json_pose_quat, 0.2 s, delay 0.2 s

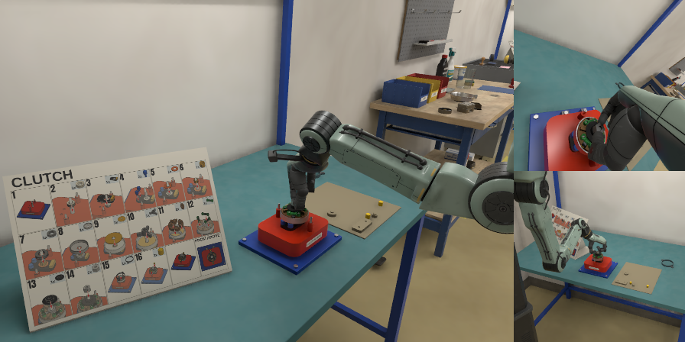R 592 179 117, 0 0 -100, 91 -42 0, 7, tips 22 36 128, 24 72 131, 8 53 90, -13 49 80. Base. Camera -148 694 587, 81 -43 -39, -46 -89 3
{"arm": {"position": [0.592, 0.179, 0.117], "rotation": [0.001, 0.843, 0.538, -0.002], "gripper": 0.007, "thumb": [0.022, 0.036, 0.128], "index": [0.024, 0.072, 0.131], "middle": [0.008, 0.053, 0.090], "ring": [-0.013, 0.049, 0.080]}, "base": [0.000, 0.000, 0.000]}

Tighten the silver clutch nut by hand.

{"arm": {"position": [0.591, 0.179, 0.118], "rotation": [0.001, 0.853, 0.522, -0.002], "gripper": 0.000, "thumb": [0.024, 0.055, 0.120], "index": [0.028, 0.054, 0.120], "middle": [0.008, 0.052, 0.083], "ring": [-0.013, 0.049, 0.074]}}
